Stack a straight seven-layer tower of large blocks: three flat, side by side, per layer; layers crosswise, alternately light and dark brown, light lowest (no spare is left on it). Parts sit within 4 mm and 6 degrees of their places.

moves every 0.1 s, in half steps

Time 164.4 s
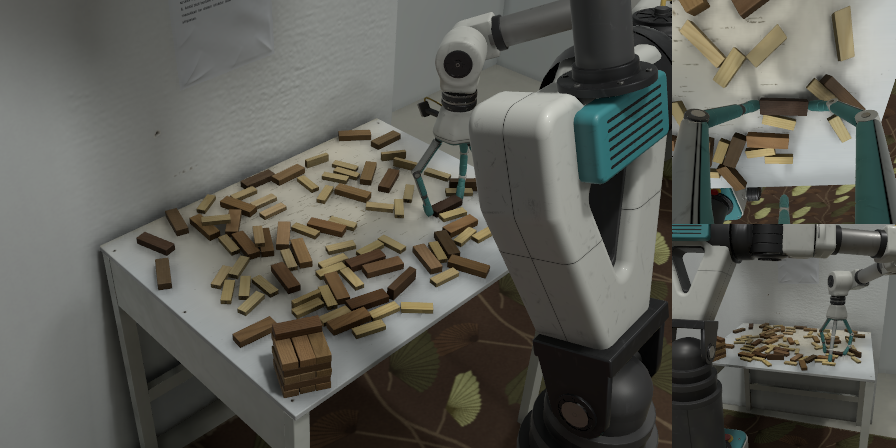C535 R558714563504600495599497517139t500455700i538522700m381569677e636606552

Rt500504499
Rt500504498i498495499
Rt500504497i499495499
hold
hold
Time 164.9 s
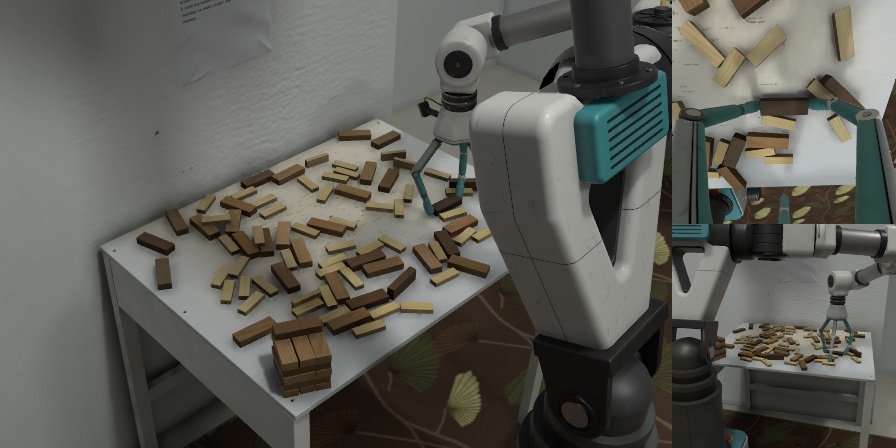C535 R558714563504600495599497517139t500456698i540522700m381569677e636606552

R491462482500502500500
R476424460500504500500
R452390424500508500500
R433382388500512500500e466474516
R415404362500514500500
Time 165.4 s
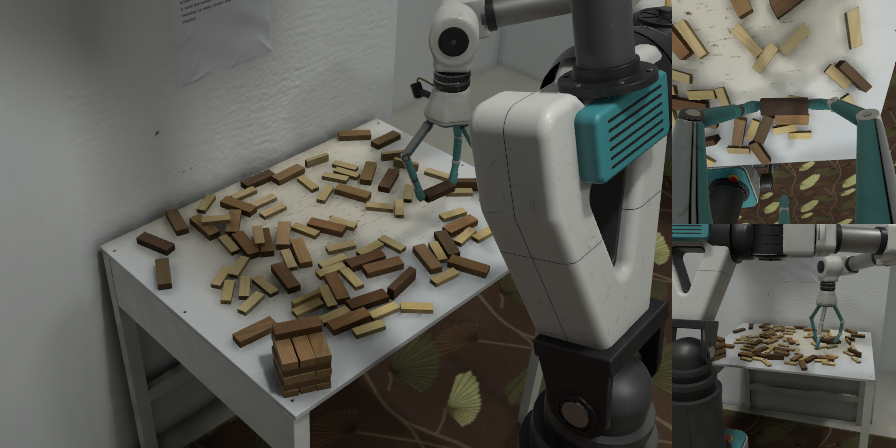C535 R551698551504600495599497512139t500456698i540522700m381569677e635603552

R407434348499516498500
R405466340499516498500
R402486339499518498500e360506543
R403496336500518500500e343508537
R401500337500518500500e326512527
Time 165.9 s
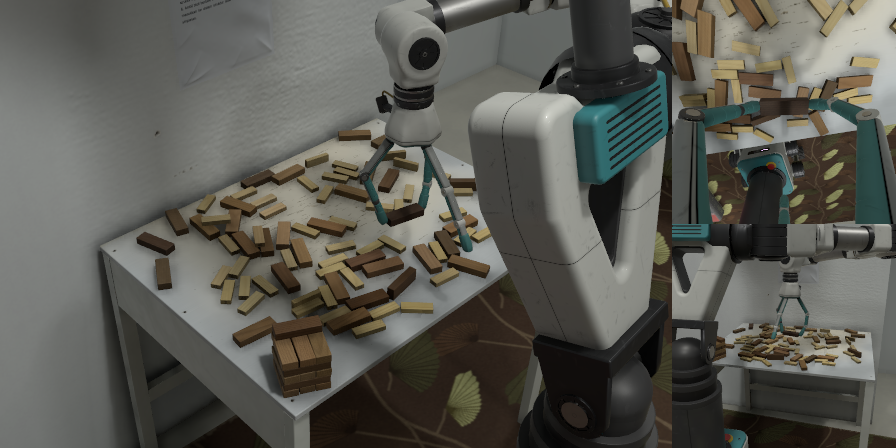C535 R532692520504600495600496501139t500456698i540522700m381569677e611602560

R403500336498518501500e316514513
R403502336498518501500e308518498
R401500337498518501500
R401502337498518501500
R401502337498518501500
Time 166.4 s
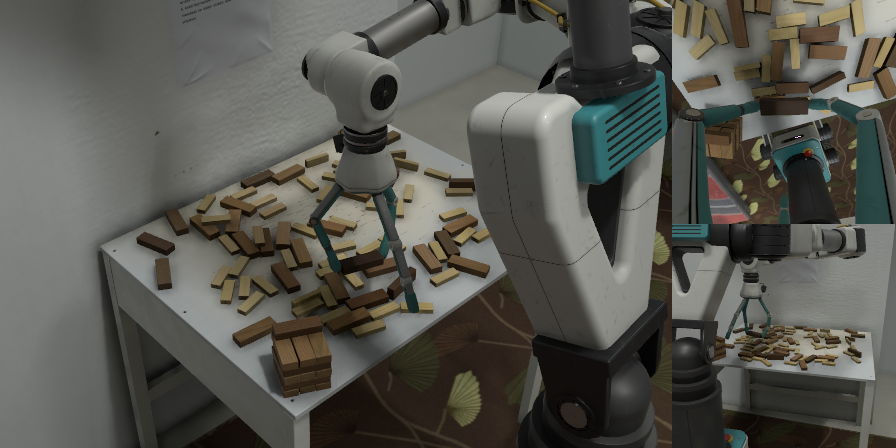C535 R513692489503600494599496489139t500456698i540522700m381569677e572605559

R404500338498518501500e313524430
R406500342501518502500e324518417
R411500350501516502500e341514411
R427500376501514502500
R446500409498510501500
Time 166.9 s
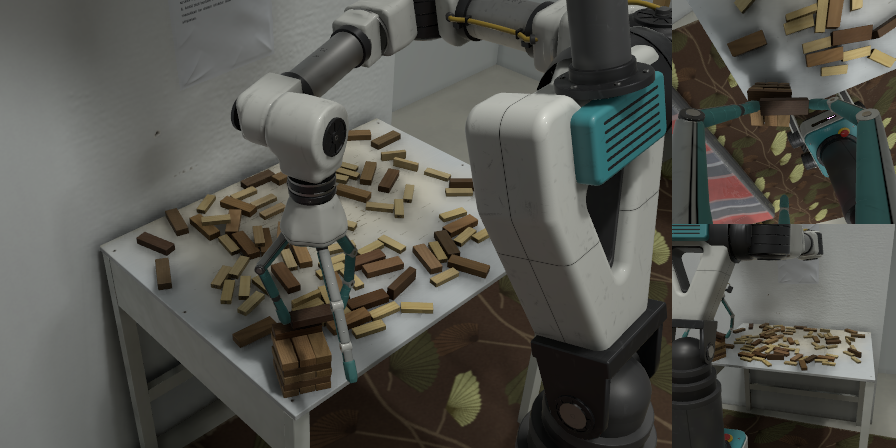C535 R495692460503600494597496478139t500456698i540522700m381569677e536609543

R469502446
hold
hold
hold
hold
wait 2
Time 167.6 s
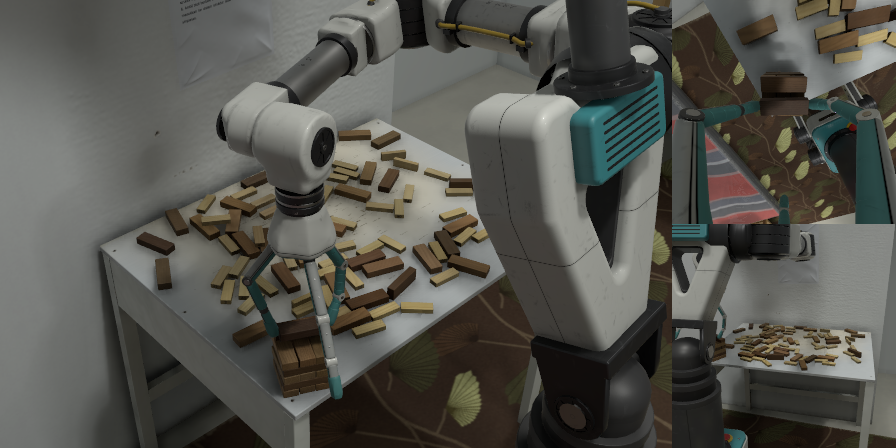C535 R492692455502600493597496476139t500456698i540522700m381569677e531610539

hold
R502502499
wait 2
R499510498501502502500
R499518498501504502500
R499526498
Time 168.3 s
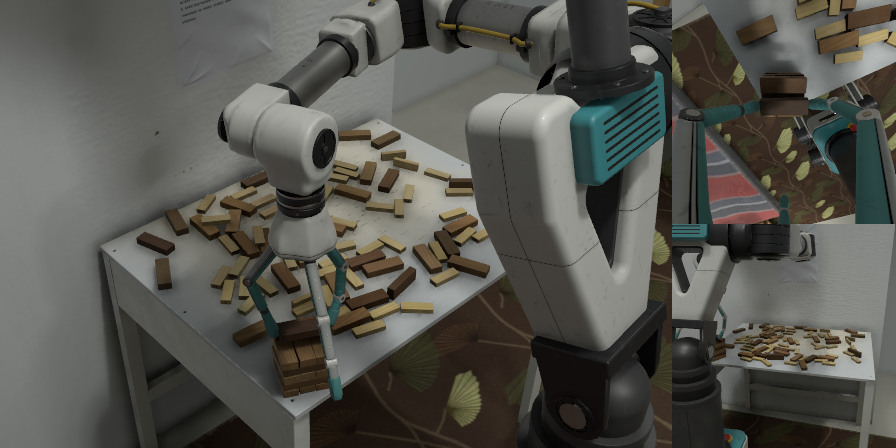C535 R492693455502600493597497476139t500456698i540522700m381569677e531611539

R499528498
R498524501
R498518501
R499512503
hold
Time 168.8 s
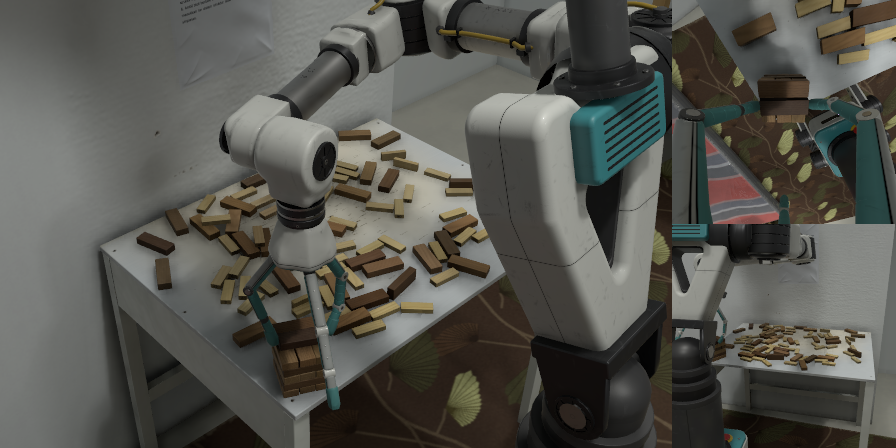C535 R492697456502600493597497475139t500456698i540522700m381569677e532613539

hold
hold
Rt500493503i503502500
Rt500494503i505503500
Rt500493502i506503500
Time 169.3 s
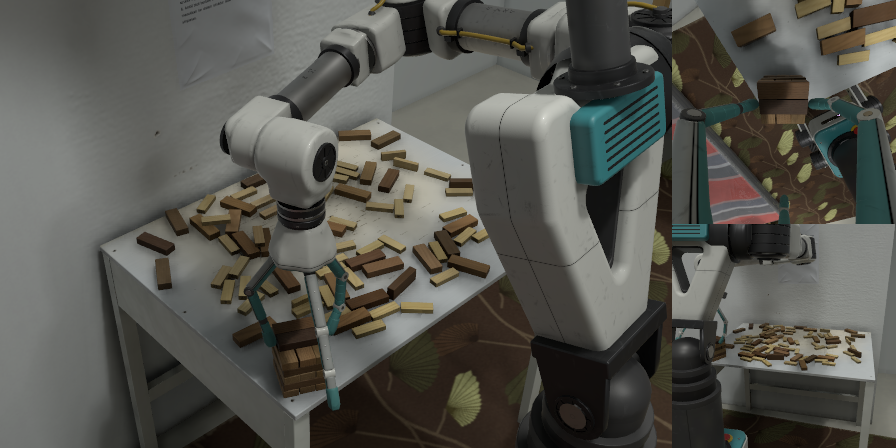C535 R492697456501600493597497475145t500450700i543523699m381569677e532613539

Rt500499500i501501500
Rt500501499i498500500
Rt500502499
hold
Rt500501500
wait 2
R500482500
R502466508502498499500
R513460536500492500500
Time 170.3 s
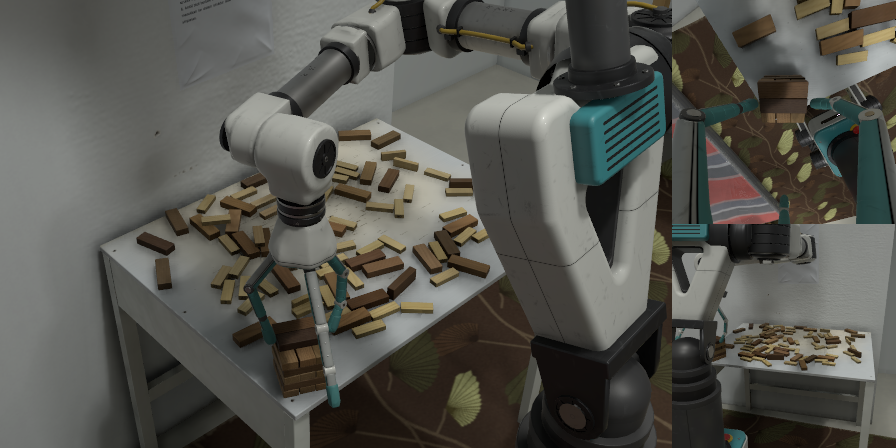C535 R492695456502600493597497475145t500451700i543524700m381569677e532612539

R525468573500484500500
R542482616500476500500
R553494649500470500500
R560498667502464499500e663474583
R563500677501462497500e670474572
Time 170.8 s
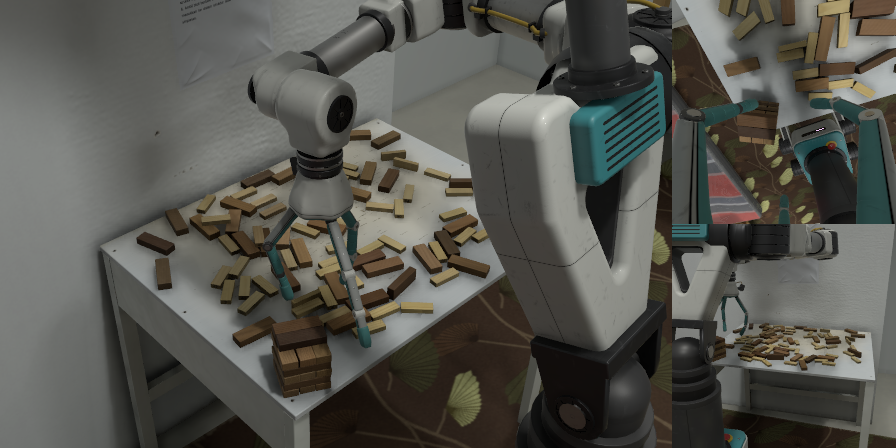C535 R500691478502600493599497490145t500451700i543524700m381569677e552607553

R564500679501462497500e672474558
R563502682502462499500e670480542
R563502682502462499500e664484530
R563502682502460499500e653484518
R562504683502460499500
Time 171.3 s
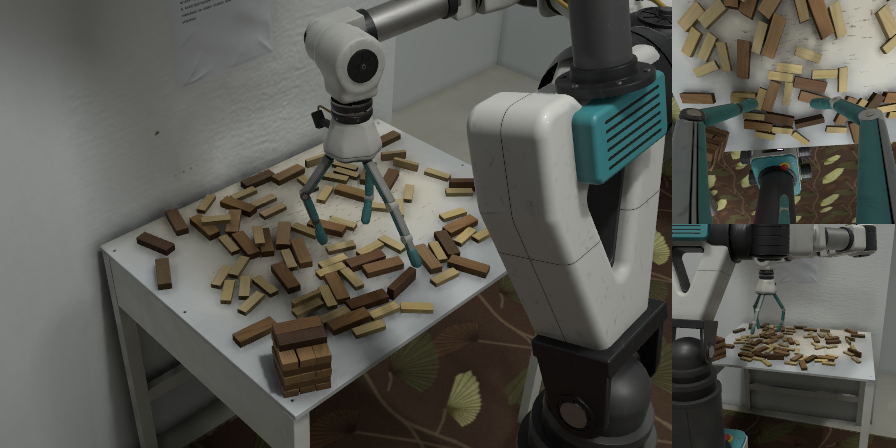C535 R512691515504600494599497516145t500451700i543524700m381569677e585603561

R562510683500460500500
R562520683500462500500
R563532684502462499500
R563542684502462499500e572508491
R562550683503460501500e554508491
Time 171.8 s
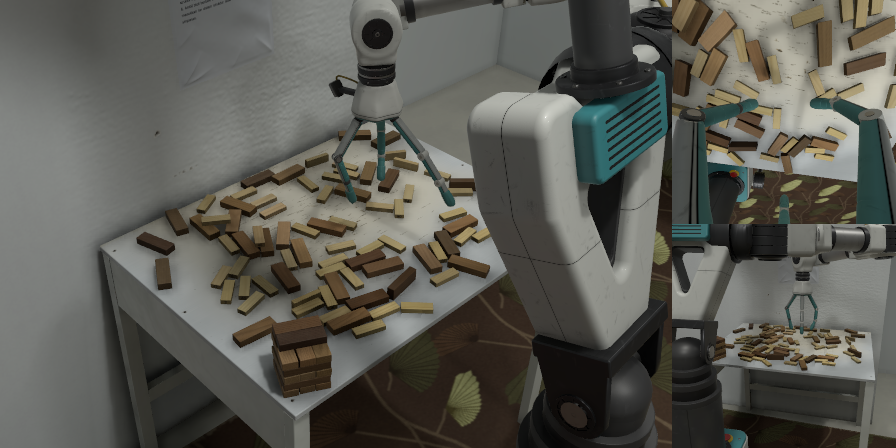C535 R524695551506600495591497541145t500451700i543524700m381569677e606603561

R560552679503462501500
R557550669503464501500
R547542638503470501500
R534532602503478501500
R520518558503486501500
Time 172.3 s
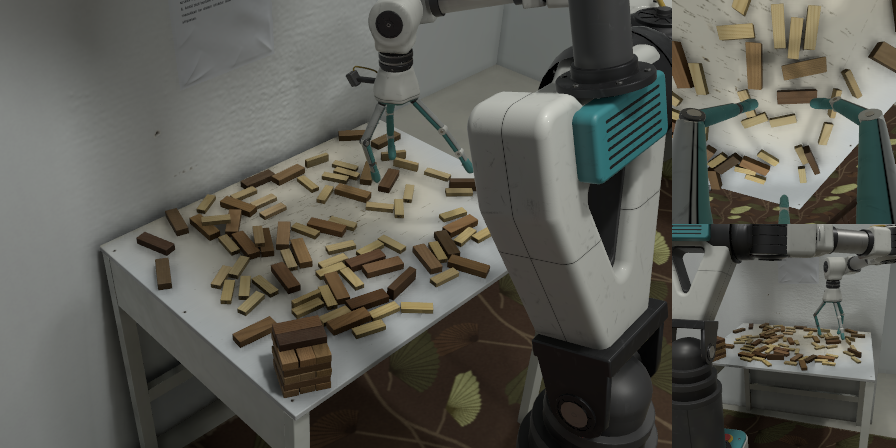C535 R534705583506600496580497560145t500451700i543524700m381569677e611606560

R510508527
hold
hold
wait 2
R499500498
R499506498
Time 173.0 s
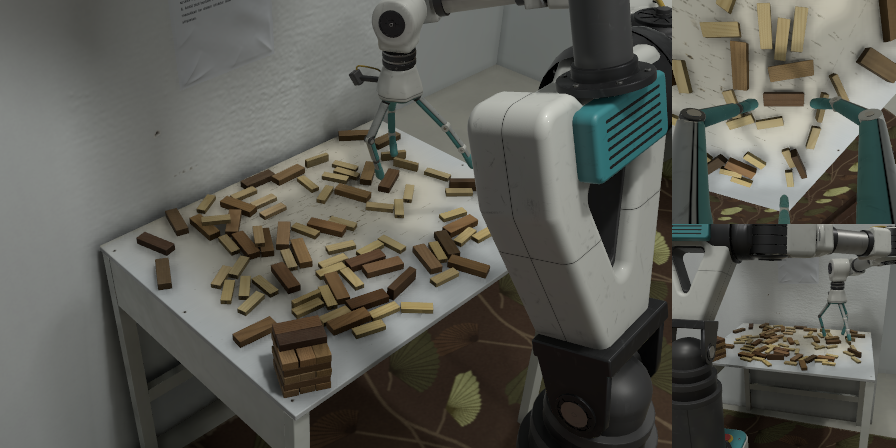C535 R535706586506600498578497563145t500451700i543524700m381569677e612606560

R497516499
R497528499
R499540498
R499542498
R501536497
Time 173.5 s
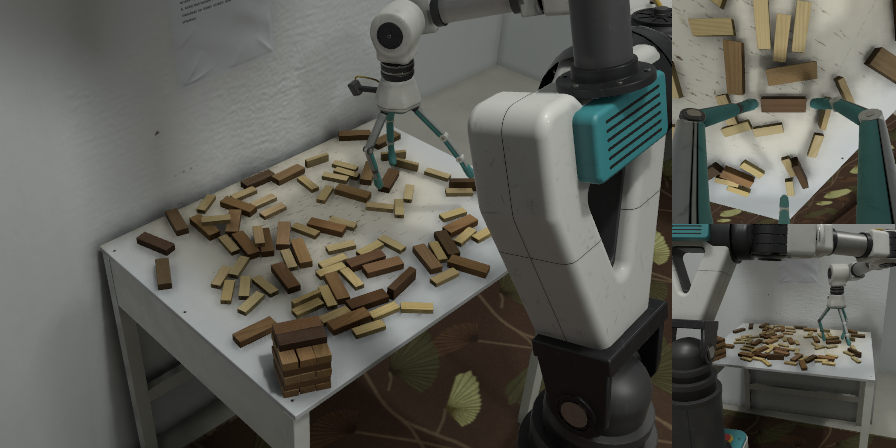C535 R535712587506600497578497563145t500451700i543524700m381569677e610608560

R501524497
R501514497
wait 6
R499498498
hold
hold
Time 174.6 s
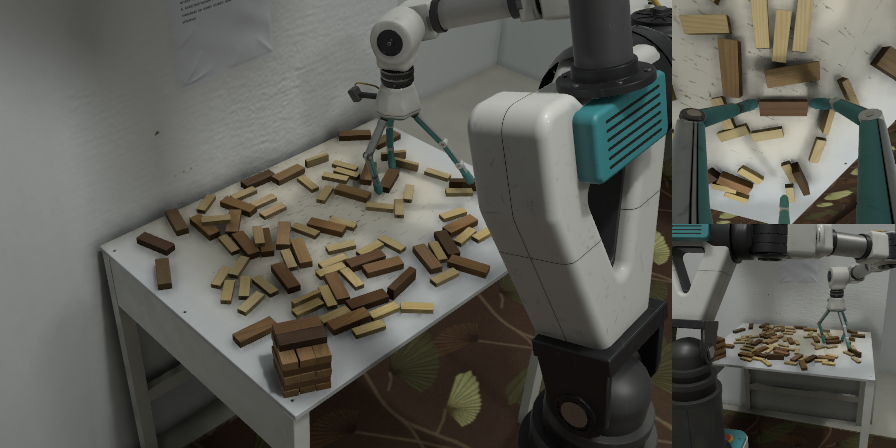C535 R535714587506600498578497563145t500451700i543524700m381569677e609609560

R501498497t500504500i495498500
hold
hold
Ri499499500
Rt500503500i499498500
